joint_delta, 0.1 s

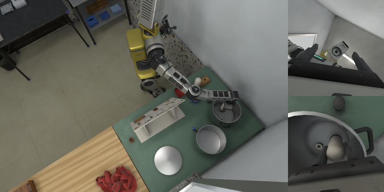R joints 67 56 -79 47 -94 75 -158, 492 -522 84, 0 0 -100, 52 86 0, 47. L joints -31 -3 7 128 -28 82 3, 219 149 366, 10 -47 88, -10 87 47, 110. Torso joints 463. Base. Camera -82 -913 1525, -1 40 -92, 97 -20 -10

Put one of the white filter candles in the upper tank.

R497498500498500497500490 B500500500
